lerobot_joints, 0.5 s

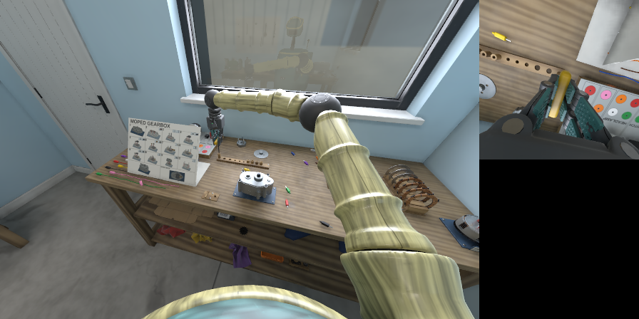R joints 105 13 70 64 -70 -82 69, 923 14 140, 1 0 -100, 38 93 0, 14. Torso joints 616. Base. Camera 136 -11 617, 78 -10 -62, -13 -99 0
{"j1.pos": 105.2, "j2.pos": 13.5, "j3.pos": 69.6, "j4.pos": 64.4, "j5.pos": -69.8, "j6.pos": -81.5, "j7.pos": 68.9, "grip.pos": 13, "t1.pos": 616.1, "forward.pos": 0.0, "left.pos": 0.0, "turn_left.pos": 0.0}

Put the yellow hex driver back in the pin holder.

{"j1.pos": 104.7, "j2.pos": 13.5, "j3.pos": 68.9, "j4.pos": 64.7, "j5.pos": -69.8, "j6.pos": -80.4, "j7.pos": 69.0, "grip.pos": 0, "t1.pos": 616.3, "forward.pos": 0.2, "left.pos": 0.0, "turn_left.pos": 0.0}
